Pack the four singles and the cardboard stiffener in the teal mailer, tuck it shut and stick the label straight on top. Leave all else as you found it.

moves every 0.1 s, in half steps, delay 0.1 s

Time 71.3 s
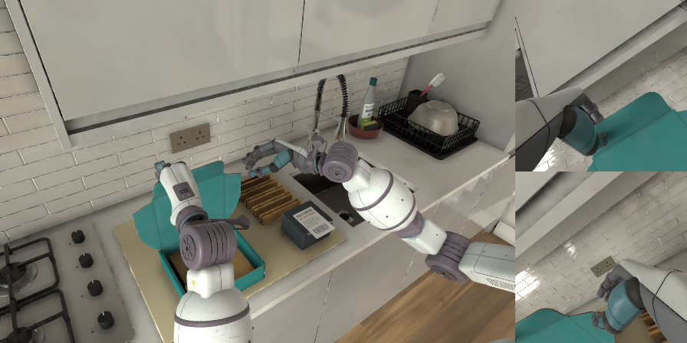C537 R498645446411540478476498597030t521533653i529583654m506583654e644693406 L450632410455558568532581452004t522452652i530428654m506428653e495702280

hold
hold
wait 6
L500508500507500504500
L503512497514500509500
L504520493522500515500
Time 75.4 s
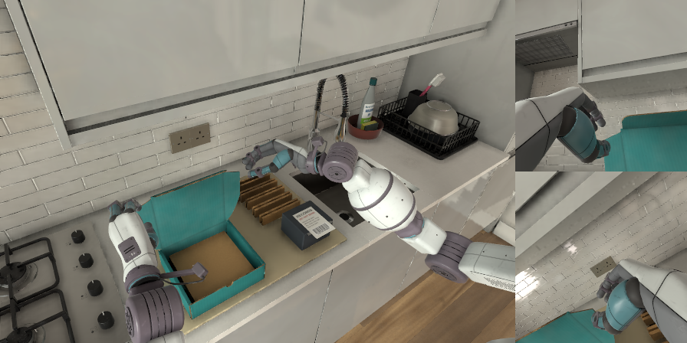C537 R498645446411540478476498597030t521533653i529583654m506583654e644693406 L435641388484548586558575469030t521467653i530417655m506416654e494698245

L465500486494512464500
L465502486493512463500
L465502486493512463500
L468502492494512464500e461438479
L470506500496512463500e465446492
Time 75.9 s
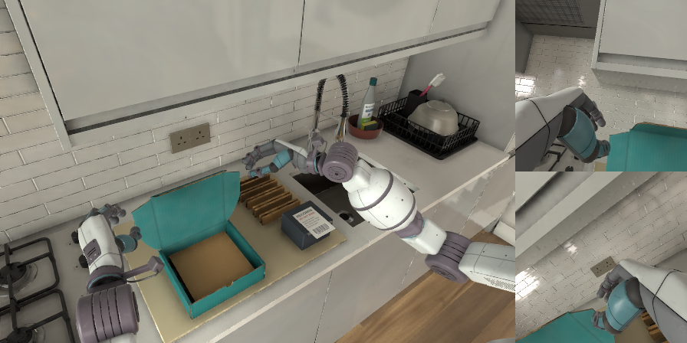C537 R498645446411540478476498597030t521533653i529583654m506583654e644693406 L428641385510554584575552458030t521467653i530417655m506416654e482682237

L474508510496512463500e469458507
L479510519494512464500
L483512526494512464500
L483512529494512464500
L485514531494512464500
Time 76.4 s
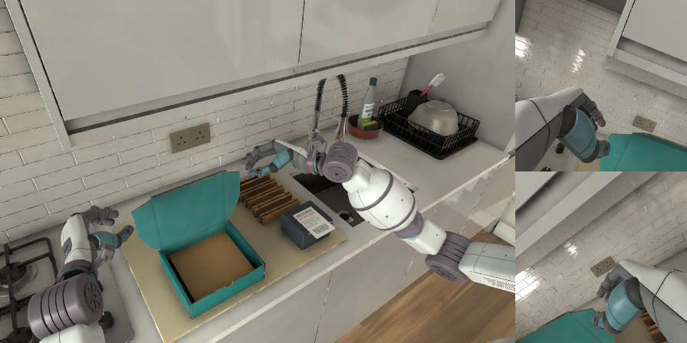C537 R498645446411540479476498597030t521533653i529583654m506583654e643693406 L423643388535550579582525448030t521467653i530417655m506416654e474672239

L488514528494510467500
L491512522495508474500
R500500500 L492508515498506483500
L496502507500502492500
hold
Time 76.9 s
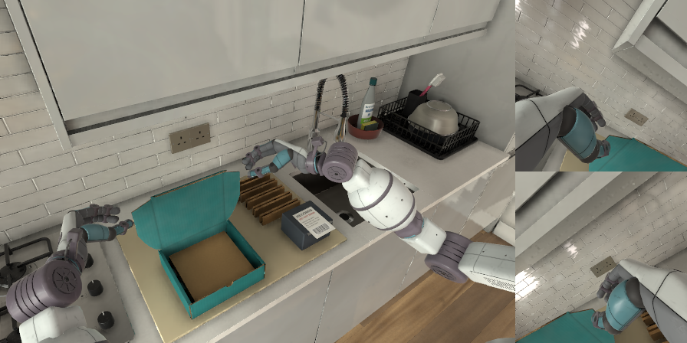C537 R498646446411540479476498597030t521533653i529583654m506583654e643693406 L421646394554541574580502440030t521467653i530417655m506416654e471671250

hold
hold
hold
R489506497 L507508510
R476512492e496492507 L515512519
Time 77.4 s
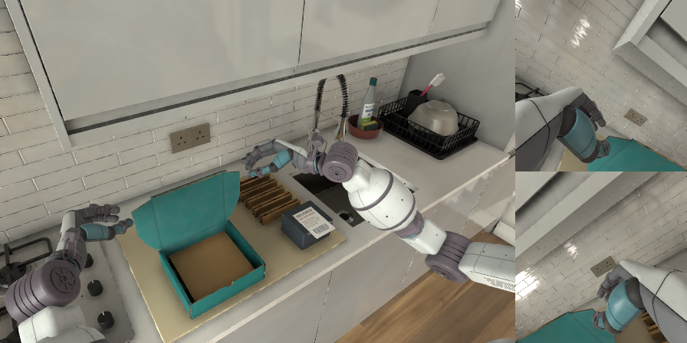C537 R498645446411540479476498597030t521533653i529583654m506583654e643693406 L421646394554540574580501440030t521467653i530417655m506416654e471671250

R464516487e495482515 L522518529
R464516490t500501500i500499500m500499500e492484512 L523518531t500499500i500502500m500501500
R465516489t500505500i500496500m500496500e486490505 L522518529t500495500i500505500m500505500
R472516490e490492504 L519516521i500506500
R485506492501506501500t500504500i500496500m500496500e496492504 L511506509500496500500t500495500i500506500m500505500
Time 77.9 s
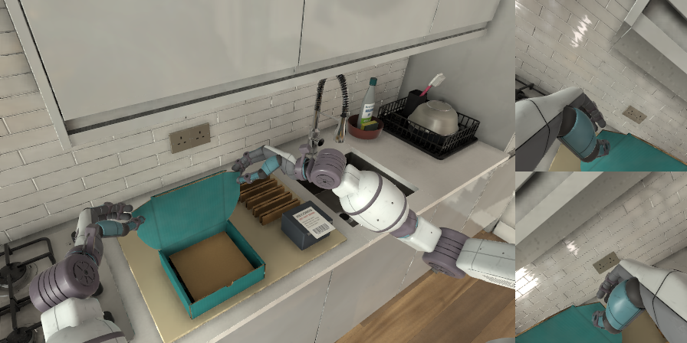C537 R490650443411540478476498597025t522536653i529581654m506581654e641690408 L426650401554541574580501440024t521464653i530420655m506419654e472673253

R496502493500512500500t500504500i500496500m500496500e499496501 L508504500500488500500t500496500i500506500m500505500
R505500490500520500500t500504500i500496500m500496500e497500500 L507502493500480500500t500496500i500506500m500505500
R505500487500524500500t500504500i500496500m500496500e494500500 L510500490500478500500t500496500i500506500m500505500
R503498489500522500500t500504500i500496500m500496500e490502495 L509498492500480500500t500496500i500506500m500505500
R500500492500516500500t500504500i501496500m500496500 L506498495500484500500t500495500i500506500m501500500
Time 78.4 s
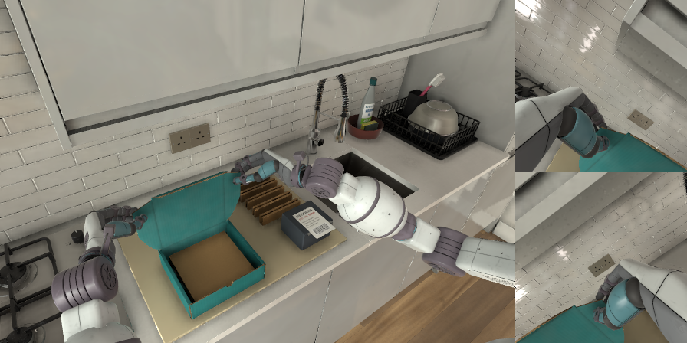C537 R489650442409540491490498599013t522542653i529575654m506575654e640689408 L428651400544541580587501451010t521458653i530429655m506426655e473674249

Rt500504500i501495500m500496500 Lt500495500i500506500m500499500
Rt500499500i500495500m500496500 L500502500500496500500t500495500
R501500501i500495500m500501500 Lt500498499i500503498m500502499
Ri500495500 Lt501493498i500507497m500504499
Rt500503499i500499499m500499499 Lt501488495i500510496m500505498
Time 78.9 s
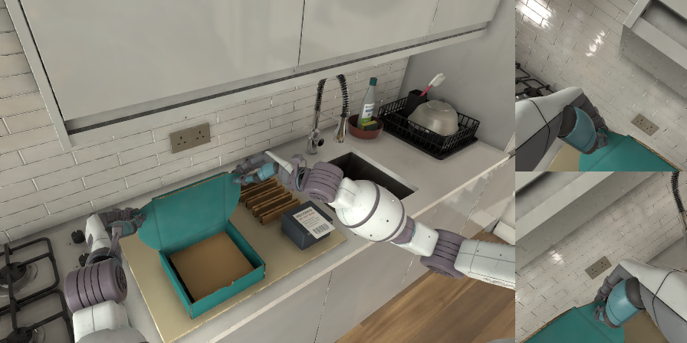C537 R490650441408540496494498600007t522542653i530568655m506572655e639690407 L428651400539540583590501457003t522454654i530434655m506427654e474675247

Rt500509498i500497498m500496499 Lt501486495
Rt501513496i499495497m500494498 Li499510496m500504498
R500498500t501513496i499493497 L501498499
Rm500495498
Ri500494498
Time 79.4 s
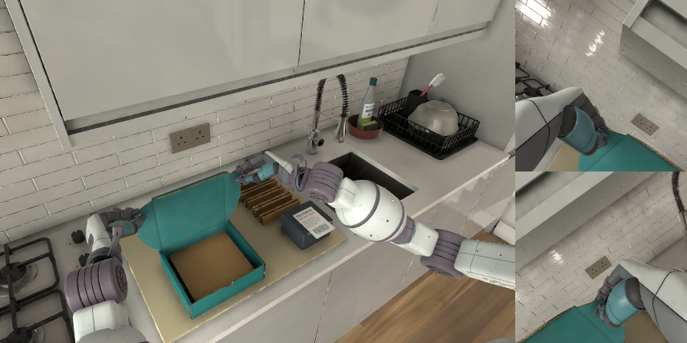C537 R489650441408540496494498600002t521546652i529566653m506571654e639690407 L428651400539541582590501456001t521453653i529435655m505428654e474675247

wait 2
R502500493500508500500e494500497 L504500496500494500500
R502500487500516500500e489500497 L510500493500484500500
R502500479500526500500e478500494 L517502489500474500500
R501500472500534500500e460508480 L526502487500468500500
R497500462500538500500e443516463 L534502490501464499500
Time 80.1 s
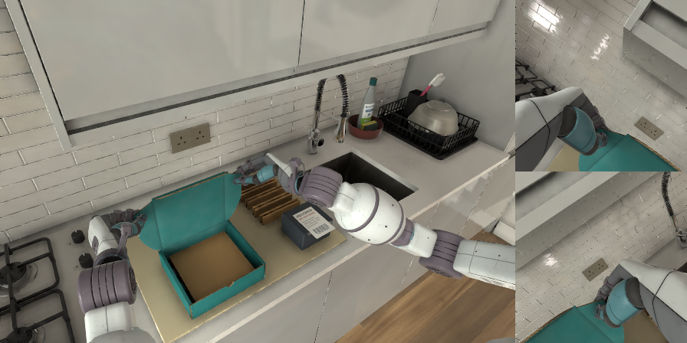C537 R490650440408540504504498600002t521546652i530565653m506571654e637690406 L429651399532541586594501465001t521453653i529435655m505428654e476678246

R492502456499536501500e435518454 L541502492501464499500
R485502451500528503500m501493497 L548502496503470500500
R481504450501522501500t504506499i500491497m501492497 L552504500501478501500
R479506448503516503500 L554506502503484503500t503492498m501504499e537544520
R484512447506512503500 L552512498506490503500
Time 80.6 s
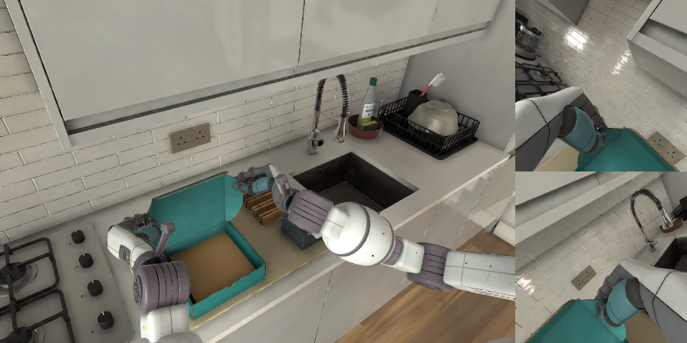C537 R490650432412539529530498595000t521550651i530568654m506570653e624694397 L437651396507539592600501491000t521450652i529432655m506430653e487693251

R496522446508506506500t502508497i499491497m500499500e495522474 L550522483510496505500
R508532444512502508500e518530478 L548532472512500508500
R516540444514498509500e535536479 L545540466514502509500
R513546447515496508500e540538479 L542544466515502510500
R513552452515496508500e543536479 L537552469515504510500
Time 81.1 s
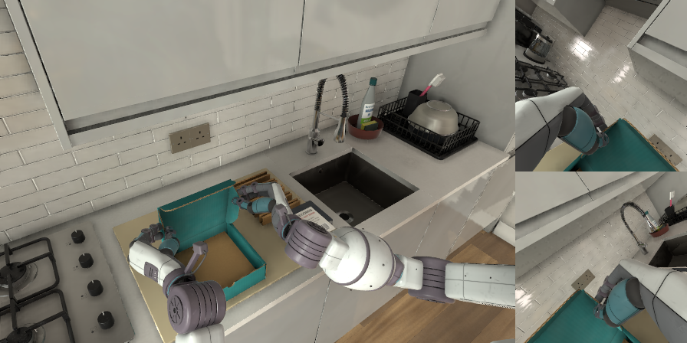C537 R492654420413530538538492592002t523547653i530571655m506568653e625700391 L447654390499531595600507499002t522454653i530430656m506432653e501704246

R513558455512496508500t500512496m500498499e545534480 L534556472512504510500t501486495
R510558461512496508500e545530480 L529558476511504509500
R508562465511496506500e542526483 L525560480511504509500
R505560470511496506500 L520560484512504508500
R504560475511496506500 L520560487511504506500
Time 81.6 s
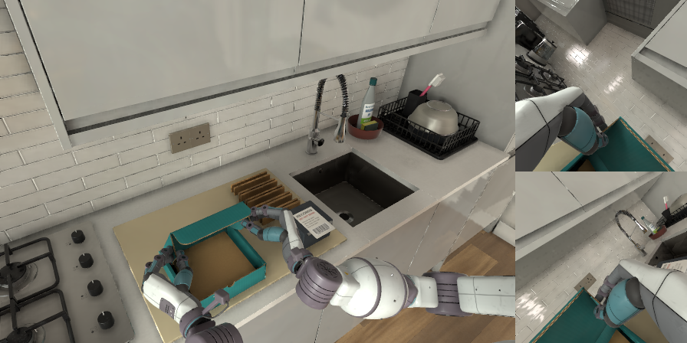C537 R498664410411517542539483591003t521546653i530572656m506569654e636708386 L454664380497518598599516500002t521453653i530429656m506432653e522715235

R502558479511494503500 L516558491510504507500
R501552483511496503500 L514552492508504506500
R499552484508496503500 L512550495508504506500
R499550487507496504500e522518480 L510548496507504504500
R496548490508496503500 L506546497505504506500
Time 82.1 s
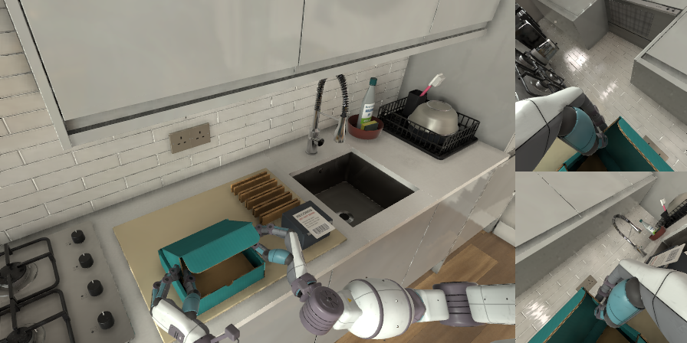C537 R501675405410506543540477588004t520546653i530572656m506569654e644713381 L457676375496507600597522502003t520454653i530429656m506432653e540721232

R496544490507496502500 L506542497504504504500
R495530494 L504528502
Rt504512496 L501516504499502501500
hold
hold
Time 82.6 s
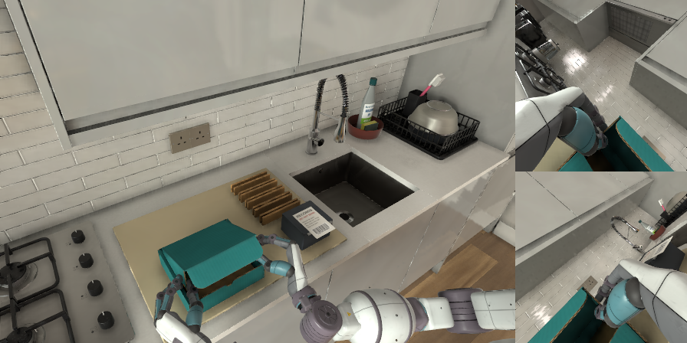C537 R502682403410501543541473587004t520546653i530572656m506569654e647716378 L458682374496502600597526503004t520455653i530429656m506432653e548724232

hold
Rt502506498i500494498m500499499 Lt505485495
Rt499500500i500499500m500500501
Rt500499500i500501500m500501500
Rm500501500
Rt500499500i500500499m500502500
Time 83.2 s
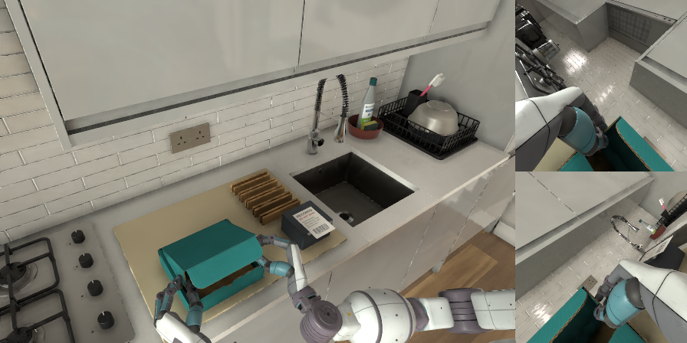C537 R502682403409501542540474588007t521544653i530574656m506569654e647716378 L458682374496502600597526503004t520455653i530429656m506432653e548724233

Ri500500499m500502500
Rt500495500i500504500m500505500
Rt500493500i499507499m500508500
hold
hold
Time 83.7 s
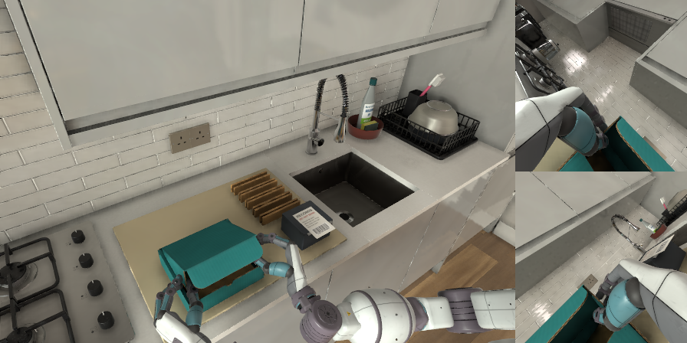C537 R501682403409502542540474588019t521539653i530580655m506576654e647715379 L458682374496502600597526503004t521455653i530430656m506432653e548724232

Ri500499500
Rt501499500
R509500495i500498500
R523498487i500498500
R540490487503498497500e537502507
R552480498504496493500e552494523
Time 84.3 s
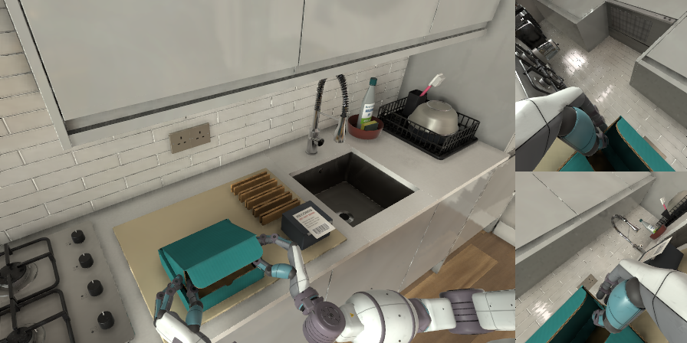C537 R504682401409503541539473588022t521537653i530579655m506579654e649716378 L458682374496502600597526503004t521455653i530430656m506432653e548724232

R556466511509494486500t500496500i500504500m500505500e562480543
R554454520513490479500t500492500i500508500m500509500e567468560
R540438517519488474500t500490500i500510500m500511500e555456571
R520430506521486470500e533450573
R500424494521484470500i500504500e507444572
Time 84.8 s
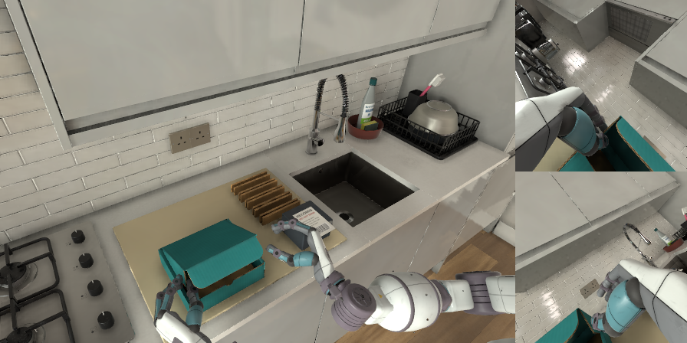C537 R516672404407513535527458587040t521528653i530588655m506589654e663711389 L458682374496502600597526503004t521455653i530430656m506432653e548724232

R488428490521484470500e495440571
R478436482522484468500e479440566
R466444475521484467500e462440559
R448462461520484468500e442444549
R425476449521484470500e419448537
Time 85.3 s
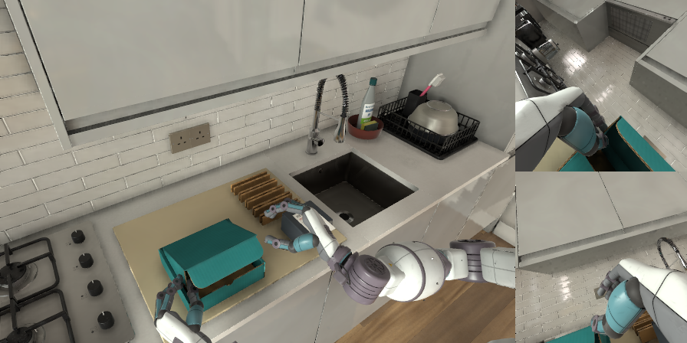C537 R511656399410533527501439579044t521526653i530590655m506591654e660696406 L458682374496502600597526503004t521455653i530430656m506432653e548724233

R410494439522486468500e404452523
R402498433521486467500e395450516
R402500433520484468500e392446510
R405500436518484470500e395446507
R419502445517488474500e408452501
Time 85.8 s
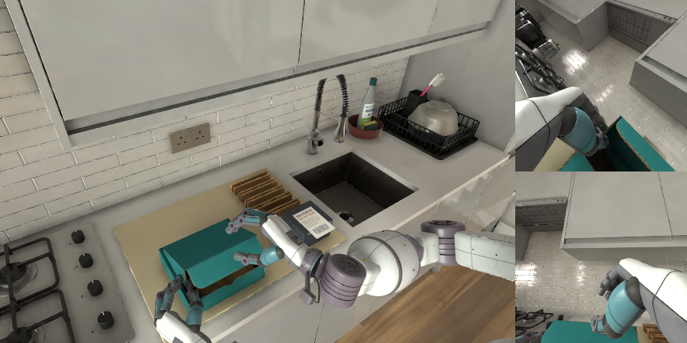C537 R489656383418552524474429565044t521526653i530590655m506591654e636683412 L458683374496502600597526503004t521455653i530430656m506432653e548723233

R438500457512490481500e429460497
R461500473508494488500e458474498
R483500488
hold
hold
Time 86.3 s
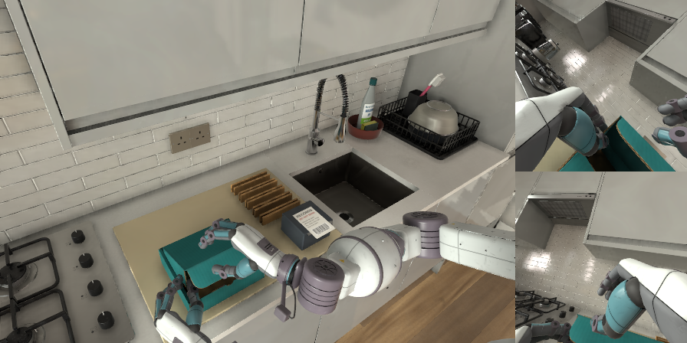C537 R478656375424560525461428557044t521526653i530590655m506591654e620675411 L458683374496502600597526503004t522456653i530430656m506432653e548724233

hold
R497514508
R492528515
R491536519
R492530518e511506500 Lt503488497i499511497
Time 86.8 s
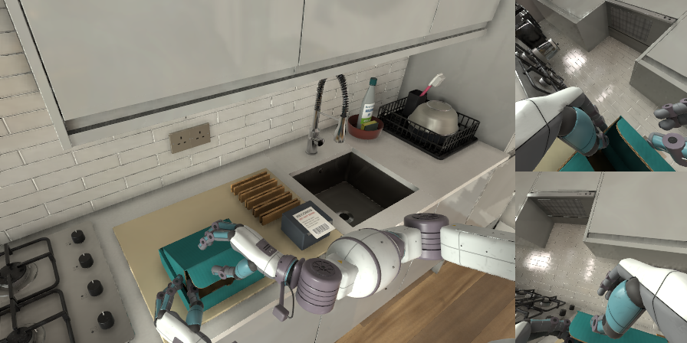C537 R477659377424560524461428557044t521526653i530590655m506591654e622676411 L458683374496502600597526503004t522456653i530430656m506432653e548724232

R495520513 Lt501496499i500504499
Lt500501500i500500499
Li500499500m500499500
Lm500498500
Rt499499501 Lt500501500i500499500
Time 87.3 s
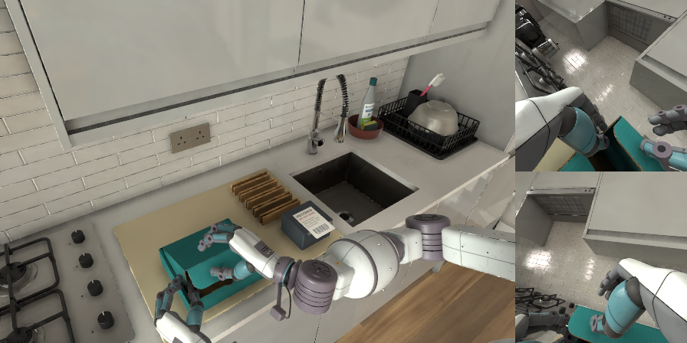C537 R476663379424560524461428557044t522526653i530590655m506591654e623677411 L458683374497503600597526502007t521457654i530428656m506431653e548723232

Lt500503499i500498499m500496500
Lt500507500i500493499m500492501
Rt498499500 Li500490498m500491501
Lt500503500i500493498
L500500500i500498500m500498501
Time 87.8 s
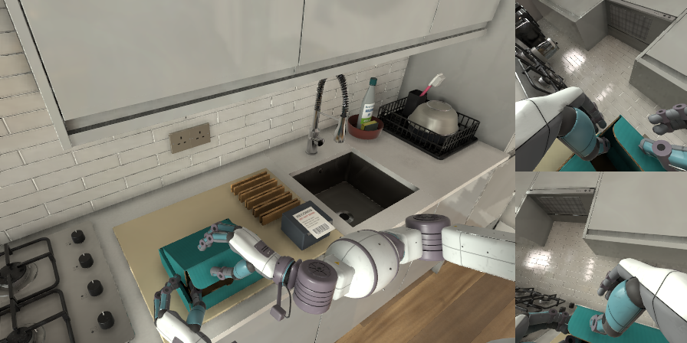C537 R476663379424560524461428557044t522526654i530590655m506591654e623677411 L459683374497503600597526502022t521463653i530420655m506422654e547723231

Li500502501
L500500497i500502500
L502498485
L501494469500502500500
L493488457499506501500
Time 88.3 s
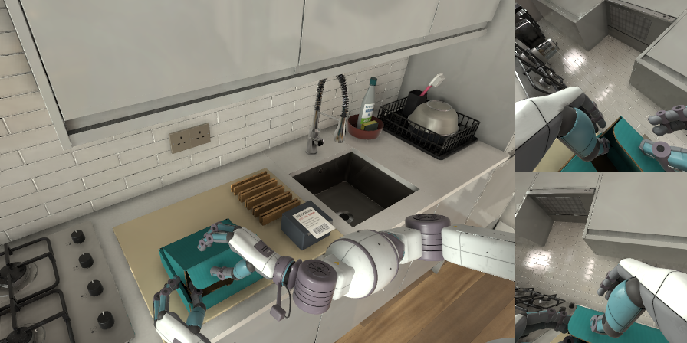C537 R476663379424560524461428558045t522526654i530590655m506591654e623677411 L459683372497503600597526502022t521463653i530421654m506421654e547722230

Rt498500499 L480482455494512503500
L467478465491520505500m499499500
L460476474488524508500
L459480489487526507500t500504500i500497500m500496500
L466486504487528507500t500507500i500493500m500493500
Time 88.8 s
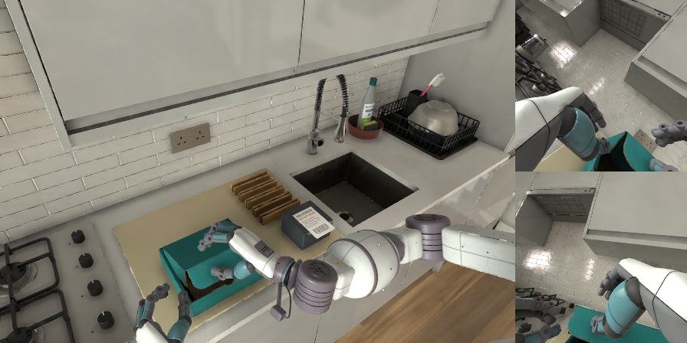C537 R476663379424560524461428557045t520526653i530590655m506591654e623677411 L453678363511510599595530487022t521463653i530420654m505420654e528706210

L470492520487528507500t500510500i500490500m500490500
Rt500500501 L472498532486528508500t500511500i500489500m500489500
L473500539486530508500t500511500i500489500m500489500
L474500543484532509500t500510500i500491500m500490500
L473500544484532509500m500494500
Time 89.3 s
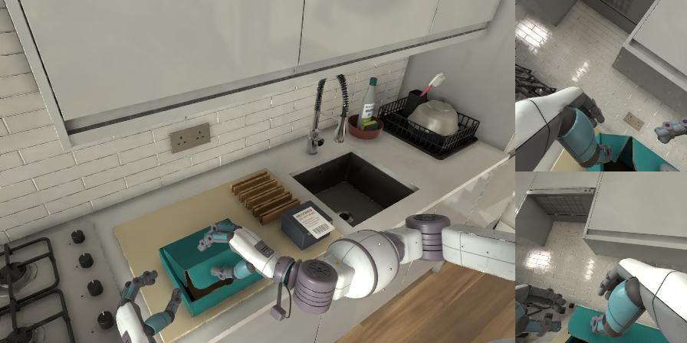C537 R476662379424560524461428557044t521526653i530590655m506591654e623677411 L447677369534522591586532460052t521478653i530405654m506405654e494673204

L476500542486530508500e403374555
L480502532488524508500
Rt501500500 L485502525490520507500
L485500522491516505500
R499500501500500500500 L485498522491516505500e467458541
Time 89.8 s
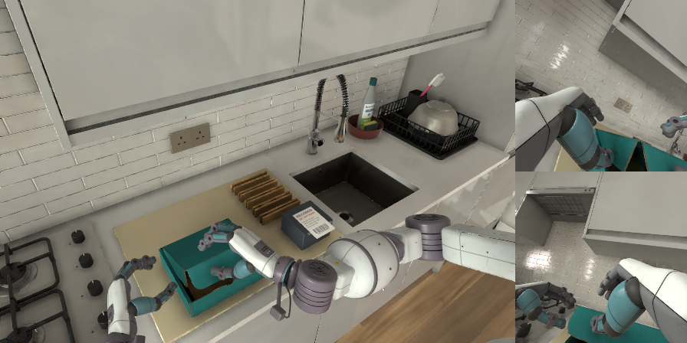C537 R476663379424560524461428557044t521526654i530590655m506591654e623677411 L443678377552533579572532439061t521483653i530402654m506401654e472645215

L487500521491514505500e476476536
L485500519493514504500
L487500518493514504500
L485500519493514504500
Rt500499499 L486500524491518505500
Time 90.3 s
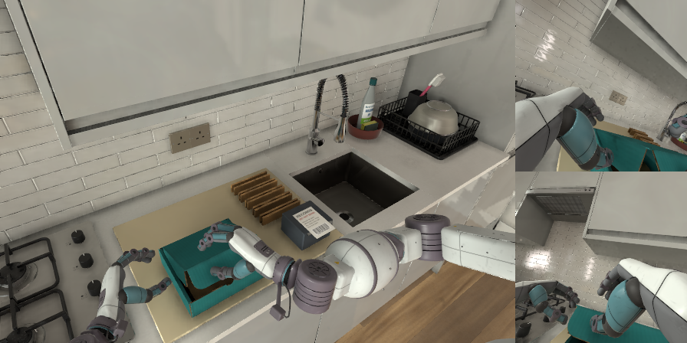C537 R476663379424560524461428558044t522526654i530590655m506591654e623677411 L440678382560540569562531428061t521483653i530402654m506401654e465638225

L483502529490522507500e487524553
L482500533488524508500e488532563
L480504537487524507500e487534575
L477500540486528508500
R500502500t499500501 L476504544484530509500
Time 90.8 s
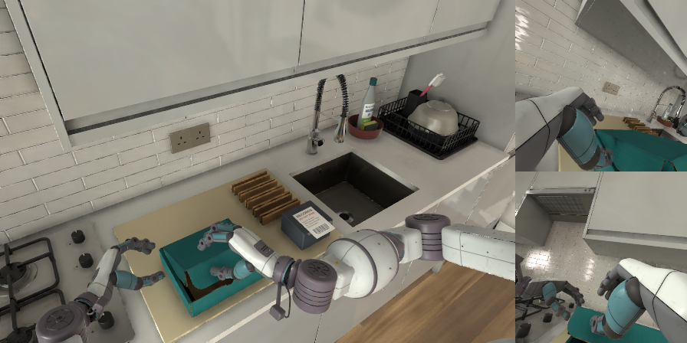C537 R476662379424560525461428557045t522525652i530590655m506591654e623677411 L436679389570549552545526415061t521483653i530401654m506401654e462644239

L474502549483532511500
L478510550483534511500
L484518550483534511500
L494534546484534509500
Rt499499500 L503550544485532511500
